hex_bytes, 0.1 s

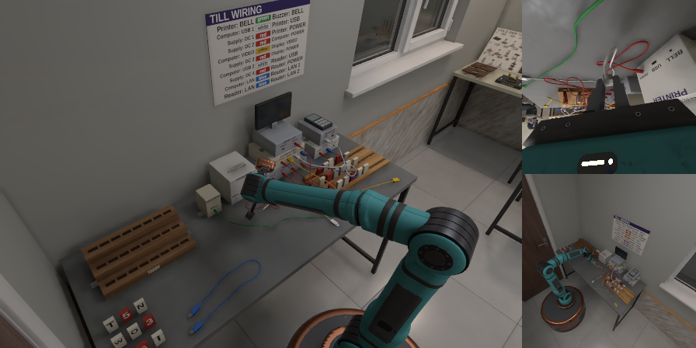R 25 900 914, 18 80 57, -96 1 28, 16. Camera 1807, 0 64 77, 100 0 0

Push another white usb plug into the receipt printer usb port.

7F184587872A80B705FFB
